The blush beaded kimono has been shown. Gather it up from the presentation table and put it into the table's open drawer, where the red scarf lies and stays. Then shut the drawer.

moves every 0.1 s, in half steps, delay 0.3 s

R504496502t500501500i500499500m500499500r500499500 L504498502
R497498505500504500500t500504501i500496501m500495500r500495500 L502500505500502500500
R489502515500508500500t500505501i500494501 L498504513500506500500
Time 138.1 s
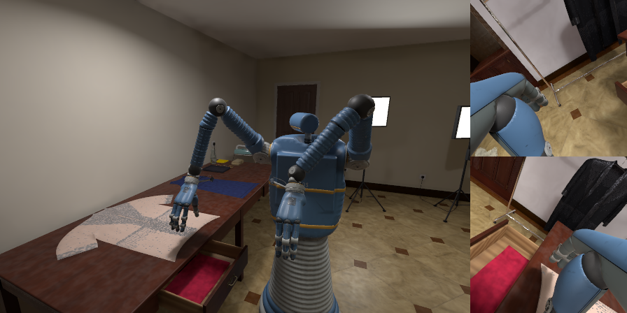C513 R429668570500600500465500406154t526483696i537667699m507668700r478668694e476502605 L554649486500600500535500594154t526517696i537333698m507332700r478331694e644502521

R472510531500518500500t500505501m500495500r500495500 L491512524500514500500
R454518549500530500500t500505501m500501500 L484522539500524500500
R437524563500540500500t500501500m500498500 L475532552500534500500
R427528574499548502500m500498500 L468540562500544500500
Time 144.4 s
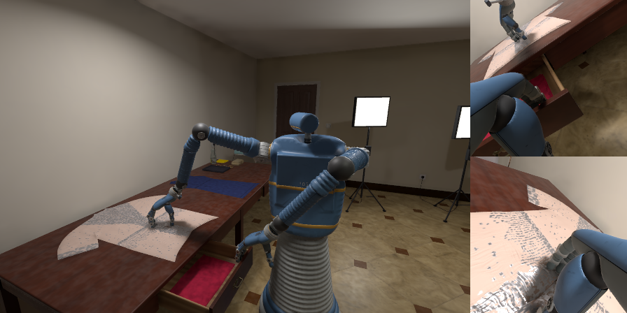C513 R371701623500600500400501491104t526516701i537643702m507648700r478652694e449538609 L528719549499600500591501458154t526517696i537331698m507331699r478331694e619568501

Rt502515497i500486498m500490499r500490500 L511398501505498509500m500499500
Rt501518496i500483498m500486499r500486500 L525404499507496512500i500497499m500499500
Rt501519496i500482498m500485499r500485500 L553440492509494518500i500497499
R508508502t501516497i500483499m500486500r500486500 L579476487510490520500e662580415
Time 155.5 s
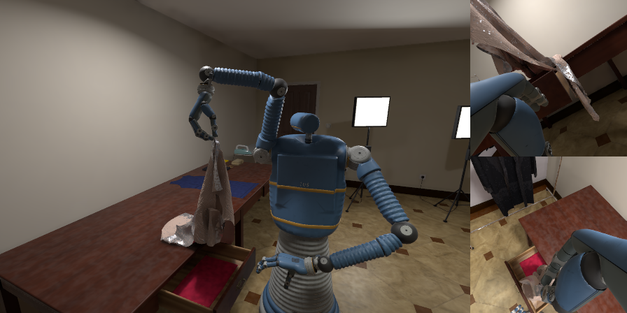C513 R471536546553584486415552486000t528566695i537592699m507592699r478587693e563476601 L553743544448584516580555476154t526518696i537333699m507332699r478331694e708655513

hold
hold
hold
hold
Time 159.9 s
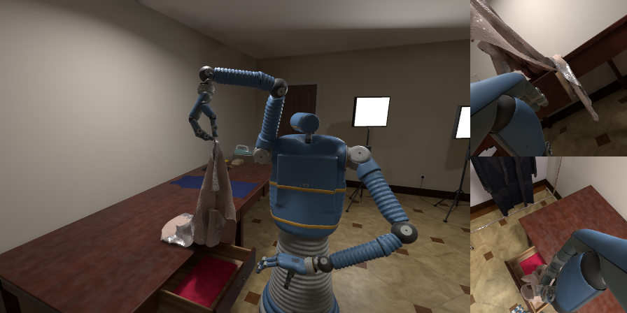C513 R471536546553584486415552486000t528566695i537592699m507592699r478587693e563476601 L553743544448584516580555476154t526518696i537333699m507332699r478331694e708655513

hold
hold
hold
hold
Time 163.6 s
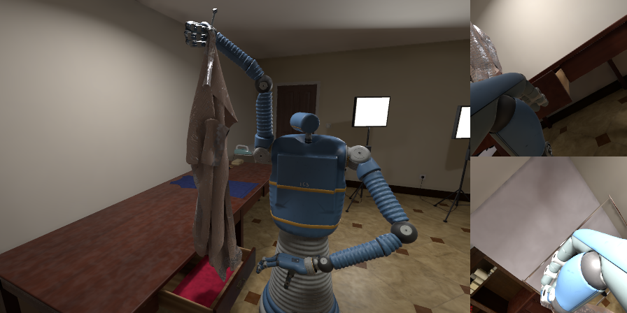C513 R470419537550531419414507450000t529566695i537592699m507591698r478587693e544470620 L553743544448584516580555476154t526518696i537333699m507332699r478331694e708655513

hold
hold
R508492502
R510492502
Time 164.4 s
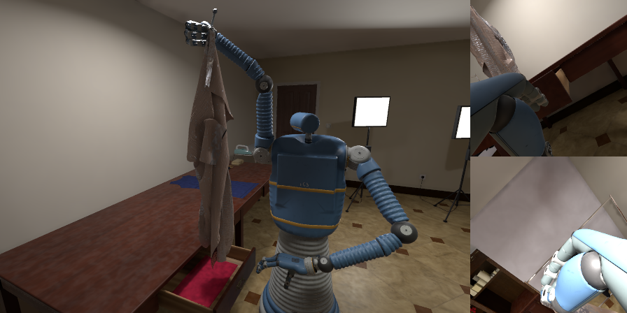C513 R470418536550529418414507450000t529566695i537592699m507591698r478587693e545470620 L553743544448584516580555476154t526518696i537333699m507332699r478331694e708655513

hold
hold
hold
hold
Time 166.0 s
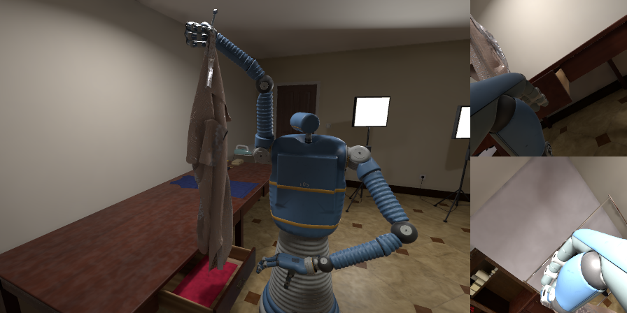C513 R470419537550530419414507450000t529566695i537592699m507591699r478587693e545470618 L553743544448584516580555476154t526518696i537333699m507332699r478331694e708655513

R479638492538500498500e489516444
R483644485543498498500e492520438
R486644482543498498500e494518444
R490646480545498499500
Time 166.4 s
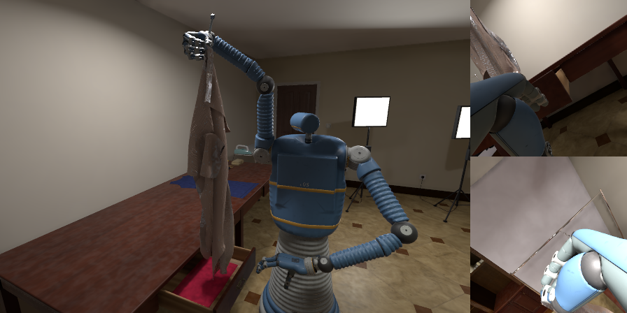C513 R467433536549538422413513452000t529566695i537592699m507591699r478587693e546472612 L553743544448584516580555476154t526518696i537333699m507332699r478331694e708655513

R490646480545500499500
R492646480545500499500e496530429
R492646480545500499500e495536422
R494648484543500498500e498540420
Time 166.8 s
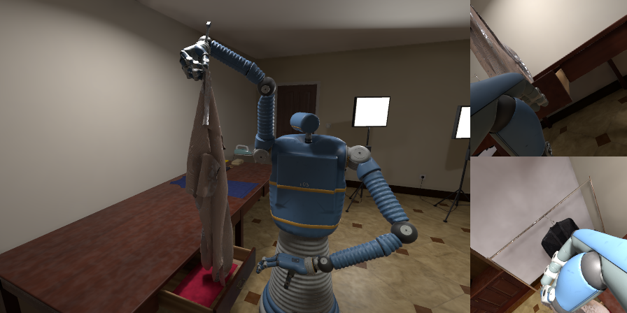C513 R463459533550554433414525456000t529566695i537592699m507591699r478587693e547474604 L553743544448584516580555476154t526518696i537333699m507332699r478331694e708655513

R499648488543500498500e503542419
R507646499541500497500e512542424
R513644510540500499500e520542425
R521644521538500498500e529544430
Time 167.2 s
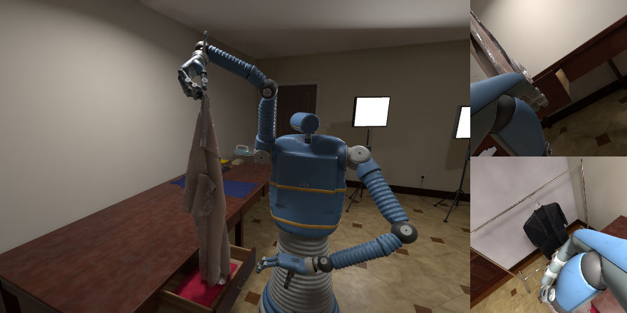C513 R462480531551566444414534462000t529566695i537592699m507591699r478587693e548478594 L553743544448584516580555476154t526518696i537333699m507332699r478331694e708655513

R526644530538500498500e535546430
R530644534538500498500e539548432
R531642537538498498500e540542444
R529634536536498499500e539538455
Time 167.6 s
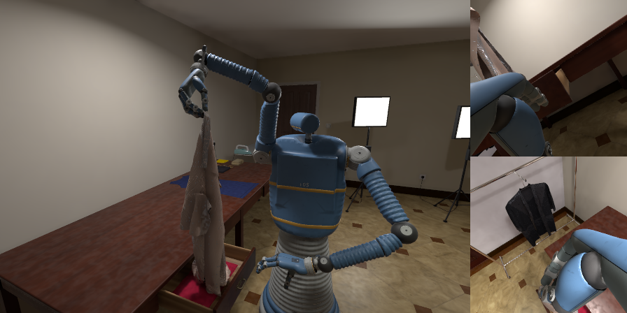C513 R462506532552576460414543471000t529566695i537591699m507591699r478587693e552484584 L553743544448584516580555476154t526518696i537333699m507332699r478331694e708655513

R528624533533498500500e537516487
R524602529529498500500e532496513
R519578525522500500500e524484529
R514550518515500501500m500493497e513482528
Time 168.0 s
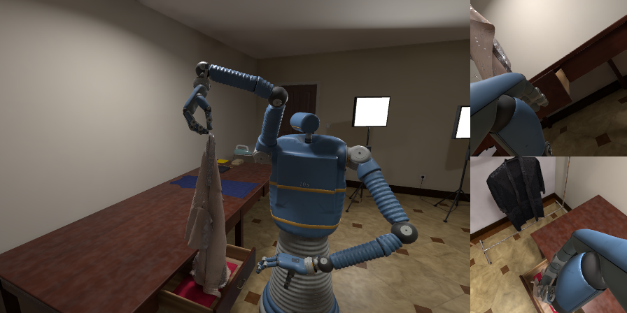C513 R466528537552581474415548479000t529566695i537591699m507591699r478587693e559490576 L553743544448584516580555476154t526518696i537333699m507332699r478331694e708655513

R510528511e508486521
Re501492512
hold
hold
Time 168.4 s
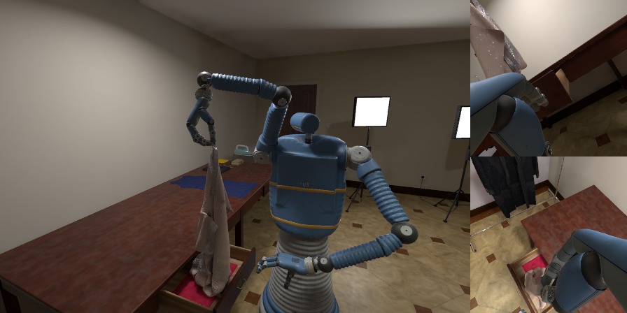C513 R469543542553583485416552485000t529566695i537591699m507591699r478587693e564488580 L553743544448584516580555476154t526518696i537333699m507332699r478331694e708655513

hold
hold
hold
hold
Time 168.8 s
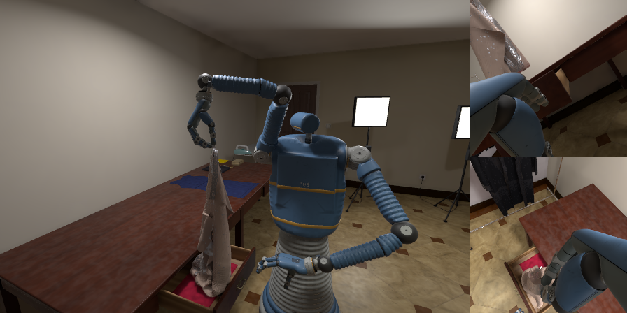C513 R469545542553584486415551486000t528566695i537591699m507591699r478587693e564487582 L553743544448584516580555476154t526518696i537333699m507332699r478331694e708655513

R501494503
R501494503502500501500
hold
hold
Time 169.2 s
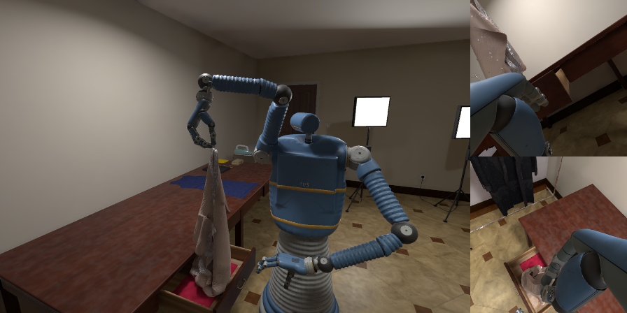C513 R469545542553584486415551486000t528566695i537591699m507591699r478587693e565487582 L553743544448584516580555476154t526518696i537333699m507332699r478331694e708655513

R503496504
hold
hold
hold
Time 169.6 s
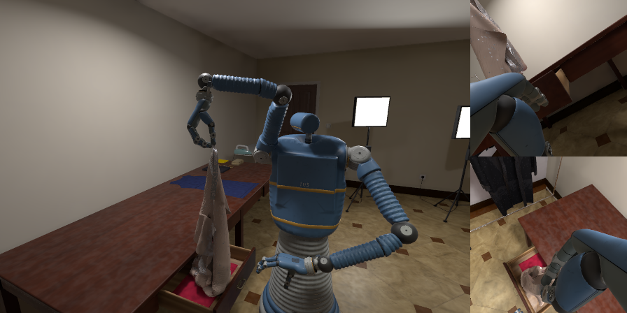C513 R469545542553584487415551487000t528566695i537591699m507591699r478587693e564487582 L553743544448584516580555476154t526518696i537333699m507332699r478331694e708655513

hold
hold
hold
hold
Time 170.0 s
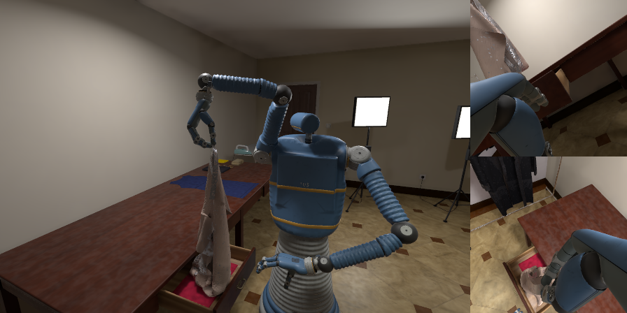C513 R469545542553584487415551487000t528566695i537591699m507591699r478587693e564487582 L553743544448584516580555476154t526518696i537333699m507332699r478331694e708655513

hold
hold
hold
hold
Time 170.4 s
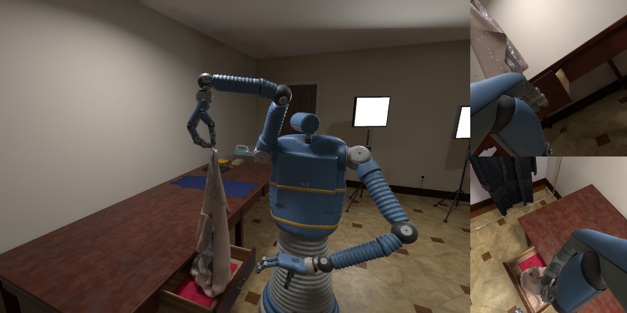C513 R469545542553584487415551487000t528566695i537591699m507591699r478587693e564487582 L553743544448584516580555476154t526518696i537333699m507332699r478331694e708655513

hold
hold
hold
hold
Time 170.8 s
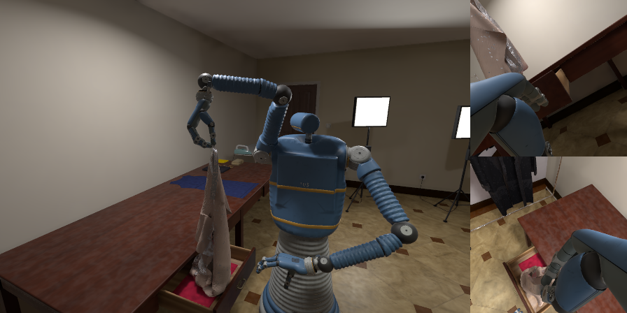C513 R469545542553584487415551487000t528566695i537591699m507591699r478587693e564487582 L553743544448584516580555476154t526518696i537333699m507332699r478331694e708655513

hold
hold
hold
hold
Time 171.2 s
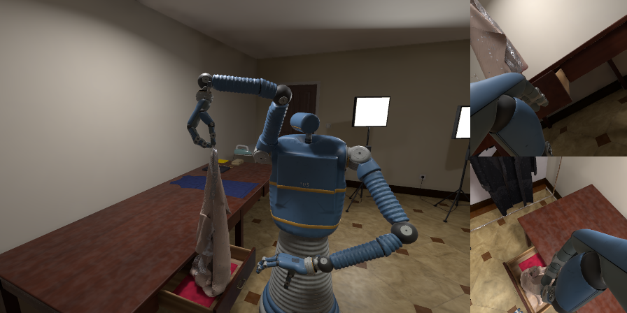C513 R469545542553584487415551487000t528566695i537591699m507591699r478587693e564487582 L553743544448584516580555476154t526518696i537333699m507332699r478331694e708655513

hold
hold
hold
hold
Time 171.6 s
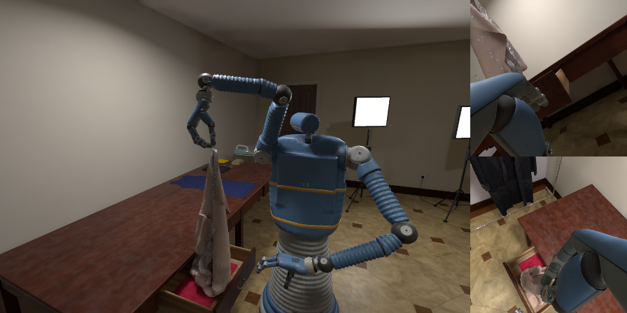C513 R469545542553584487415551487000t528566695i537591699m507591699r478587693e564487582 L553743544448584516580555476154t526518696i537333699m507332699r478331694e708655513

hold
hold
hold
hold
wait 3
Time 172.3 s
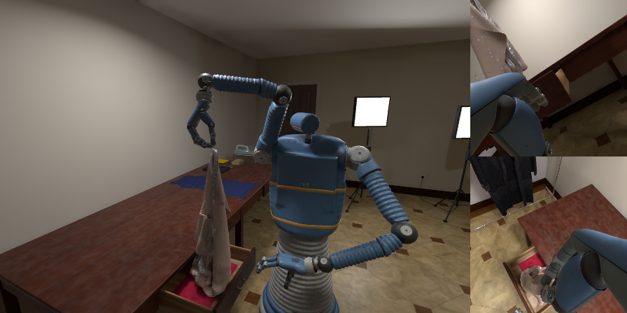C513 R469545542553584487415551487000t528566695i537591699m507591699r478587693e564487582 L553743544448584516580555476154t526518696i537333699m507332699r478331694e708655513

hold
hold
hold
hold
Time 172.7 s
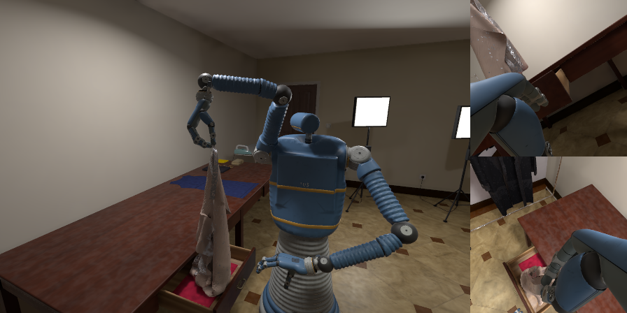C513 R469545542553584487415551487000t528566695i537591699m507591699r478587693e564487582 L553743544448584516580555476154t526518696i537333699m507332699r478331694e708655513

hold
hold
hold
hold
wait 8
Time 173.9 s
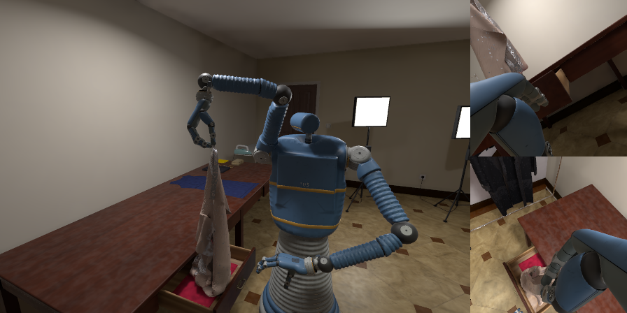C513 R469545542553584487415551487000t528566695i537591699m507591699r478587693e564487582 L553743544448584516580555476154t526518696i537333699m507332699r478331694e708655513

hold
R503504504499498502500
R504516506
R506540510498494504500e508492515
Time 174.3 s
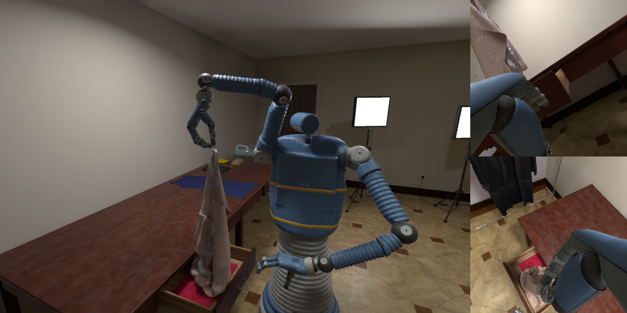C513 R469545542553584487415551487000t528566695i537591699m507591699r478587693e564487582 L553743544448584516580555476154t526518696i537333699m507332699r478331694e708655513

R507564512499492506500e514484531
R509594518499490511500e519476544
R511616523498488513500e521478545
R511634523499486515500e520482538
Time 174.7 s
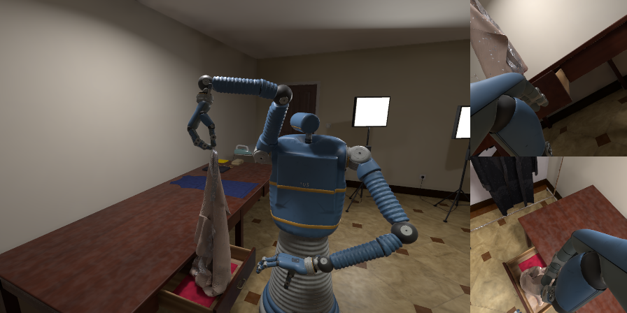C513 R469548543552584487415550485000t528566695i537591699m507591699r478587693e565487582 L553743544448584516580555476154t526518696i537333699m507332699r478331694e708655513

R511644523499484517500e517488526
R508650520499482520500e511496510
R508652515499482520500e504502497
R504654511499482521500e493506488
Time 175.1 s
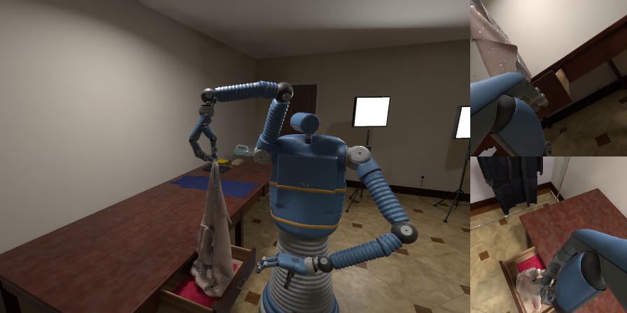C513 R470566546548587490414546479000t528566695i537591699m507591699r478587693e568483590 L553743544448584516580555476154t526518696i537333699m507332699r478331694e708655513

R500654504499482521500e477506483
R496654498499480521500e462504482
R493652492499480521500e442500481
R488650479499480521500
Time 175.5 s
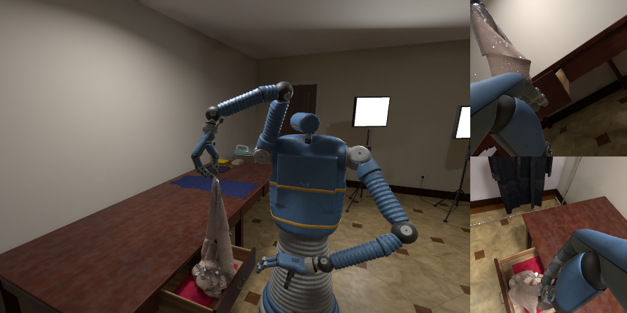C513 R470589548541591494413538469000t529566695i537591699m507591699r478587693e568482592 L553743544448584516580555476154t526518696i537333699m507332699r478331694e708655513

R484646468498482523500
R479640455499482521500
R477634445499484521500e351502496
R479612446498486519500e354508499
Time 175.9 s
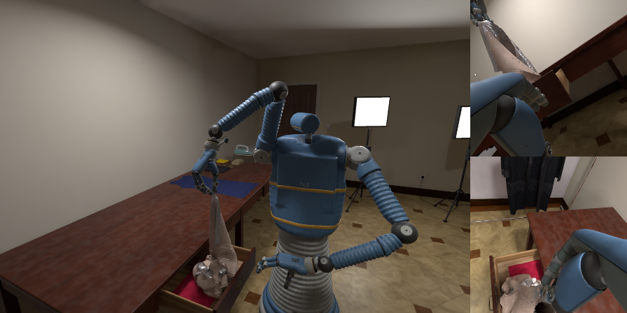C513 R468610546534594497413530460000t529566695i537591699m507591699r478587693e561481590 L553743544448584516580555476154t526518696i537333699m507332699r478331694e708655513

R482590454497490516500e357508512
R485570462497492512500e351508533
R487560467498492510500
R486560464498492510500
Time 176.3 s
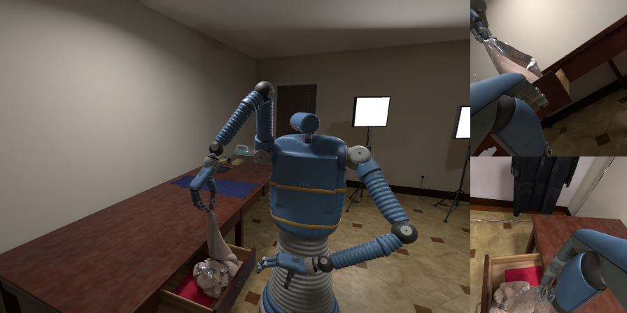C513 R464633538524597500415521451000t529566695i537591699m507591699r478587693e542481589 L553743544448584516580555476154t526518696i537333699m507332699r478331694e708655513

R485566457498490510500e299540564
R483570452495490511500e314556542
R481578447495488511500e330576517
R476592438494486513500
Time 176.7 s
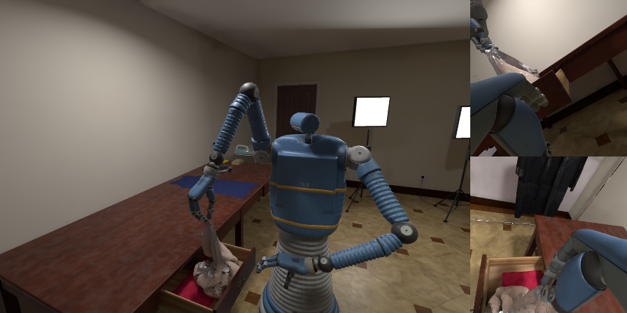C513 R461643532519598501417517447000t529566695i537591699m507591699r478587693e521482594 L553743544448584516580555476154t526518696i537333699m507332699r478331694e708655513

R474610430495484515500
R474626430494484517500
R476634438494484517500
R484636455493484514500
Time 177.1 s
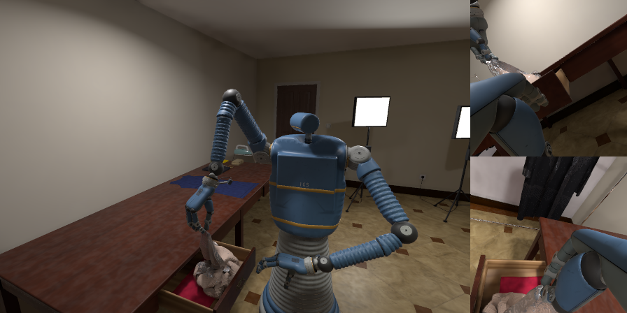C513 R458656524513599502419512442000t529566695i537591699m507591699r478587693e497490598 L553743544448584516580555476154t526518696i537333699m507332699r478331694e708655513

R495634478494486513500
R507632508495488511500e394644485
R519626534494492508500e402638497
R528620558e410630508
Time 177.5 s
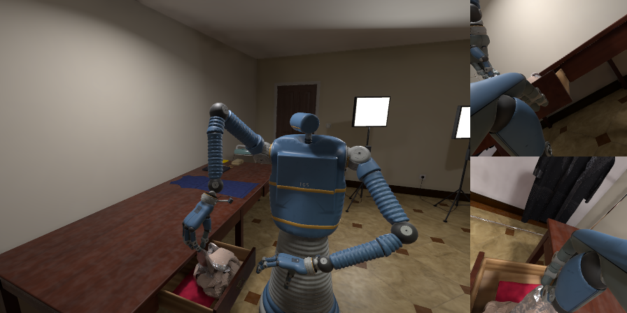C513 R454676515505600502424505435000t529566695i537591699m507591699r478587693e478509590 L553743544448584516580555476154t526518696i537333699m507332699r478331694e708655513

R534614569495498502500e421624511
R532608568e437616507
R529604560e452610499
R522600546e465604490
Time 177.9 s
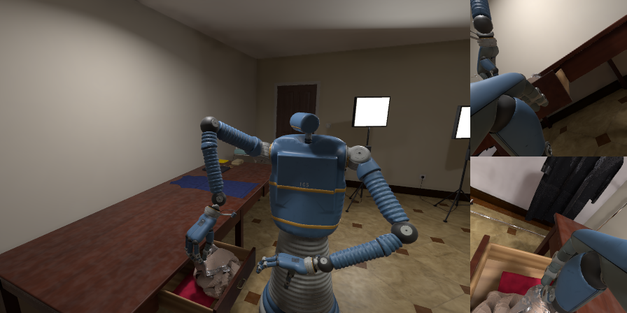C513 R456695519500600501427501432000t529566695i537591699m507591699r478587693e465527588 L553743544448584516580555476154t526518696i537333699m507332699r478331694e708655513

R517594535e474598485
R512586526500500500500e479592483
R510576520e486580482
R510562516
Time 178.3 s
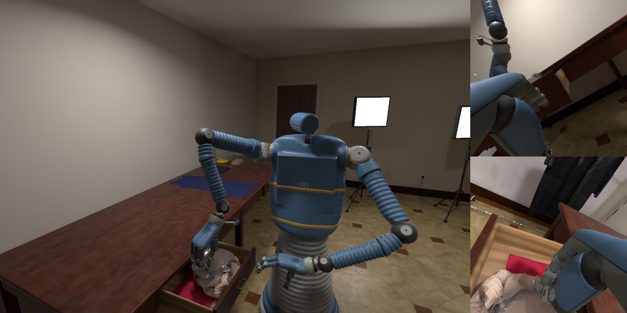C513 R459709527500600500427500431000t529566695i537591699m507591699r478587693e456544589 L553743544448584516580555476154t526518696i537333699m507332699r478331694e708655513

R507546514
R506530510
R504516506
R503508504
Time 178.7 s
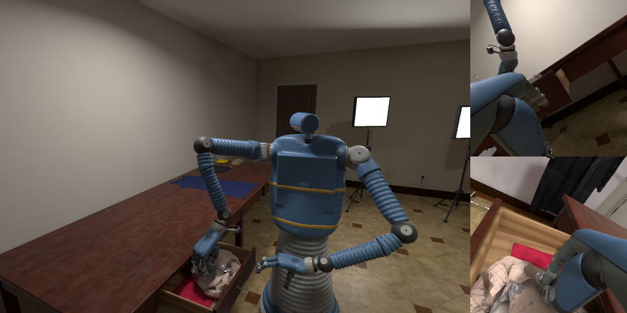C513 R461722530499600500427499431000t528566695i537591699m507591699r478587693e454556586 L553743544448584516580555476154t526518696i537333699m507332699r478331694e708655513

hold
hold
hold
hold
